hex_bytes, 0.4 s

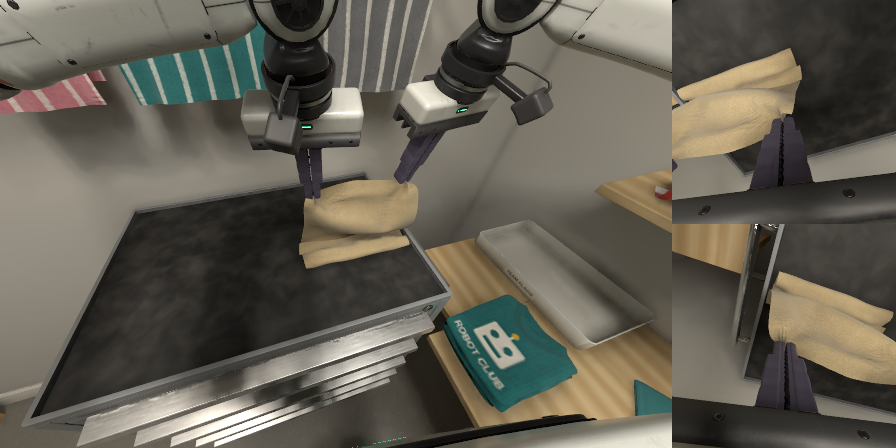R 129 235 368, -14 95 29, -90 0 -44, 2. L -40 233 317, -3 95 32, -100 0 -8, 2. Base. Head -8 45. Camera 1374, 0 71 71, 100 0 0

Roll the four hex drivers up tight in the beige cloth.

A7487672C81694D847FA4A7377F72C7E79497BFFA2800800800800800
